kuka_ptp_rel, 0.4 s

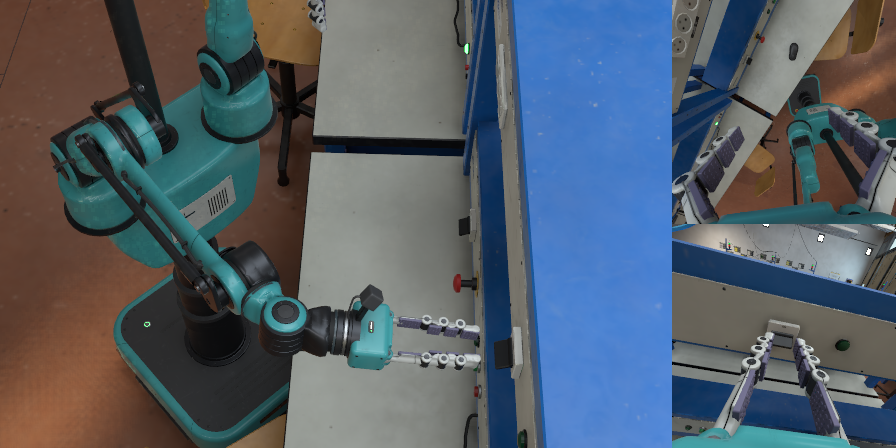R joints 3 44 90 80 48 -83, 885 -36 1503, 70 70 -14, 70 -71 0, 31. L joints 5 7 37 0 90 -5, 378 207 1637, 0 0 -100, 0 -100 0, 116. Torso joints 337. Camera 1233 -548 2681, -44 36 -82, 67 75 -3

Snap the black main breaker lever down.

R: PTP_REL {A1 4.62, A2 -7.79, A3 4.56, A4 0.26, A5 4.77, A6 -0.74}
R: GRIP(99.2)
L: PTP_REL {A1 0.02, A2 0.22, A3 0.04, A4 0.00, A5 0.05, A6 -0.02}
